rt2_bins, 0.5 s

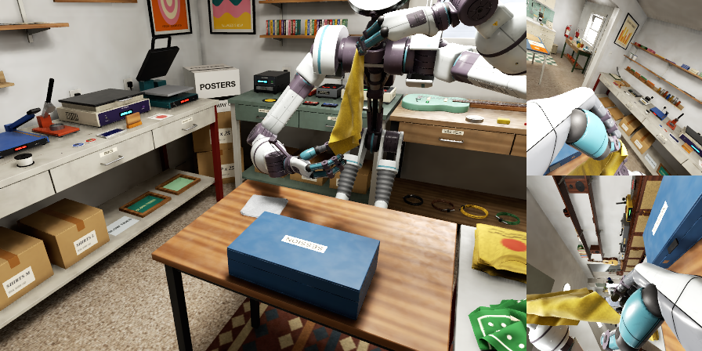R 611 11 1044, -29 82 48, 86 45 -25, 60, tips 21 18 153, 30 98 155, 6 98 154. L 634 78 1368, -40 -76 -51, -89 46 1, 0, tips 20 -51 153, 28 -68 155, 6 -66 153. Base. Camera 1655 294 1456, -80 -42 -42, -45 89 -2

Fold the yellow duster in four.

0 129 127 130 128 128 128 155 128 135 128 128 124 128 128 124 128 128 128 128 128 128 128 255 128 128 128 128 128 128 128 128 128 128 128 128
